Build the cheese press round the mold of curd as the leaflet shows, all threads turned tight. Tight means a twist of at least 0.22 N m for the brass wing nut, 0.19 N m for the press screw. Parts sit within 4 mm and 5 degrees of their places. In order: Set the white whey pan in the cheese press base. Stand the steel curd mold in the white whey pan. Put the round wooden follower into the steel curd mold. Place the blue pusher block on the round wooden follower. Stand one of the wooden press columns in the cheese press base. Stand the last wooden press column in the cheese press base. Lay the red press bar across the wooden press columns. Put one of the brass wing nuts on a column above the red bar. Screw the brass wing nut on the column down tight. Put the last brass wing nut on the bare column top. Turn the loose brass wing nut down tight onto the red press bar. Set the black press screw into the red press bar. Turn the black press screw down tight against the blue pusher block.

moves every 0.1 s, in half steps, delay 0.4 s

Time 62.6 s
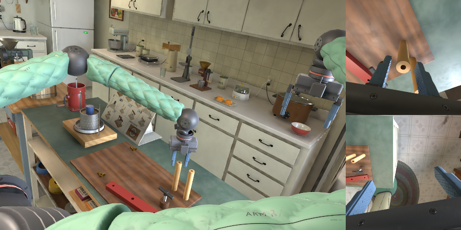C524 R607562410500600500587500451110e579539290 L528651458500600500600500507044e408561482

hold
hold
hold
L496500498500500500460
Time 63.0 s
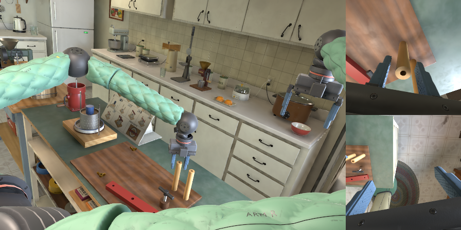C524 R607562410500600500587500451110e579539289 L528655458500600500600500507044e408562482

L498500498500500500460
L498500498500500500460
L498500500500500500473
L496500500
hold
L496492498
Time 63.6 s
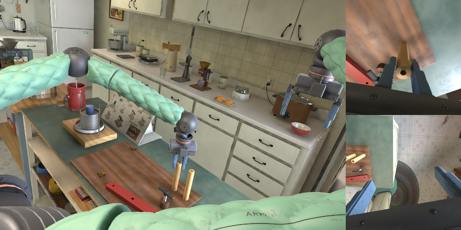C524 R607562410500600500587500451110e579539290 L528655458500600500600500507023e408562482

L498478498
L498460498
L496444500
L488436506e496476496
L478440514e486476500
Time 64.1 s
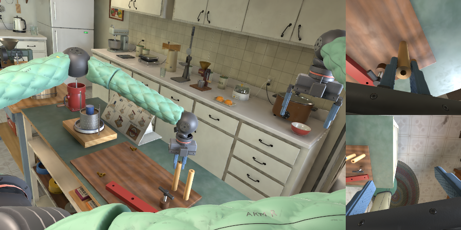C524 R607562410500600500587500451110e579539290 L528654458500600500600500507023e408562482

L463444529e470476507
L445448543e454478513
L429450555e438480519
L421456562e430484521
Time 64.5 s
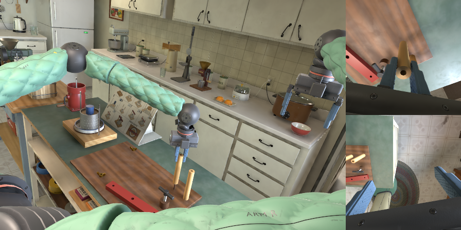C524 R607562410500600500587500451110e579539289 L528643458500600500600500507023e406557482

L417460566e428488519
L417466564e430492517
L415466566e428494515
L417466568500498500500e430496513
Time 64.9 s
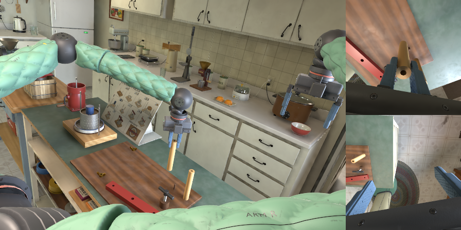C524 R607562410500600500587500451110e579539290 L517632467500600500600500507023e393551485

L415470568e430498511
L415470568e432498509
L415470568e434496505
L415470568
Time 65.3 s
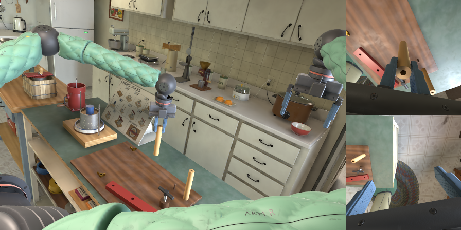C524 R607562410500600500587500451110e579539289 L500624481501600500600499507023e375547489

L413470568
L415470568e442502501
L415470566e446498497
L415468568e448500497
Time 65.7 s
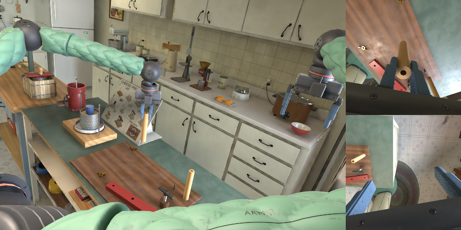C524 R607562410500600500587500451110e579539289 L483617496501600500600499508023e356545492

L415470566e452504497
L415470568e456506497
L415470568e458504495
L417468568e462504495
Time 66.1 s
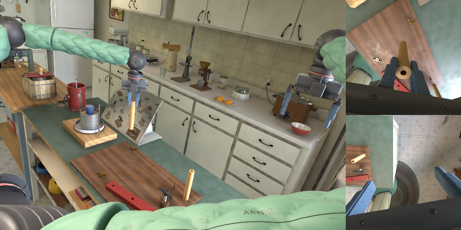C524 R607562410500600500587500451110e579539289 L466611511501600500600499508023e339545491

L417468566e468502495
L415470566e470504495
L413470568e472504495
L415470568e478506496
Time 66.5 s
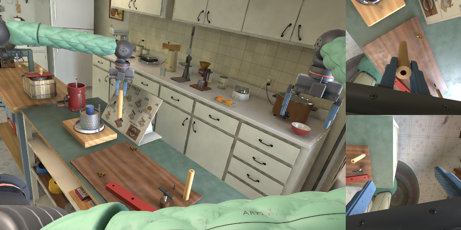C524 R607562410500600500587500451110e579540289 L448604525501600499600500508023e325546490

L415470568e482502496
L415472566e486502496
L413472568e490502498
L413476568e494504500
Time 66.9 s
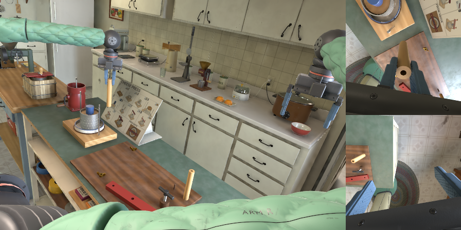C524 R607562410500600500587500451110e579540289 L431597540500600499600500508023e314546488

L413478570e498502500
L413484570e502504502
L415490566500498502500e506506504
L423496560e510508506
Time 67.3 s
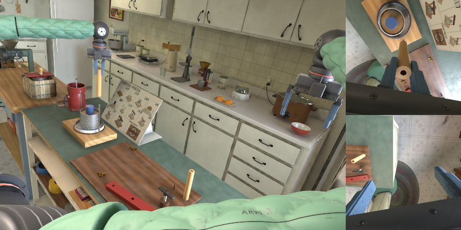C524 R607562410500600500587500451110e579540289 L414591555501600499600499508023e306547485

L431506553e512508506
L443514543
L455522535
L466532525
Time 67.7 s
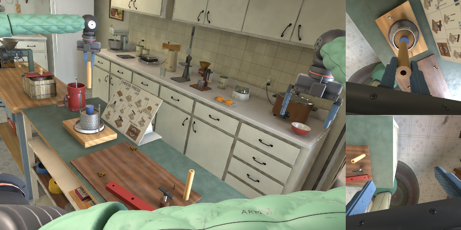C524 R607562410500600500587500451110e579540289 L396587570500600499600500508023e302548484

L478536514
L488530506
L496520500
hold
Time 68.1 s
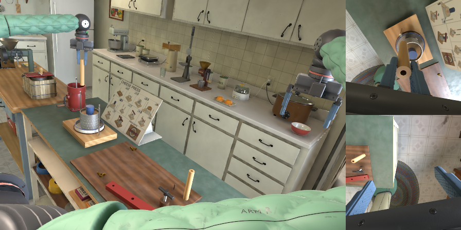C524 R607562410500600500587500451110e579540289 L384590580500600499600500508023e300551485

hold
hold
hold
hold
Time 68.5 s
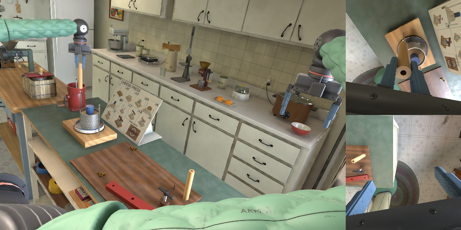C524 R607562410500600500587500451110e579540289 L381596582500600499600500508023e299554485

L498500496
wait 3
L498504498
L498508498
L498510498
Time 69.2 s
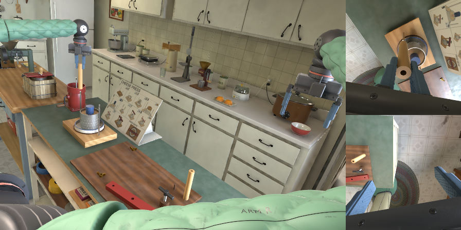C524 R607562410500600500587500451110e579540289 L381596582500600499600500508023e299554485

L498512498502502498500
L498512498
L496512498
L498510498
L498512498
